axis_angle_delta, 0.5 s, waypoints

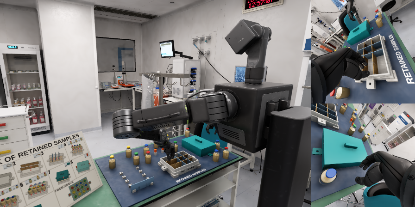R 495 -332 1013, 0 1 -100, 71 70 1, 29, tips 13 18 104, 20 60 106, 5 60 105, -8 34 56, -18 33 50. L 397 130 992, -4 -5 -100, -44 90 -3, 14, tips 13 -26 105, 20 -53 105, 5 -52 105, -8 -34 55, -18 -33 50. Base. Camera -328 695 1515, 82 -53 -22, -54 -84 1

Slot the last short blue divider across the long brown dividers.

right position: 0.0 0.0 0.0; gripper: 3.0; thumb: 0.0 -0.1 0.0; index: 0.0 0.0 0.0; middle: 0.0 0.0 0.0; ring: 0.0 0.0 0.0; little: 0.0 0.0 0.0
left position: -2.4 11.8 0.1; rotation: 0.06 -0.01 1.00 36.7; thumb: 0.0 0.0 0.0; index: 0.0 0.0 0.0; middle: 0.0 0.0 0.0; ring: 0.0 0.0 0.0; little: 0.0 0.0 0.0
base: 0.0 0.0 0.0
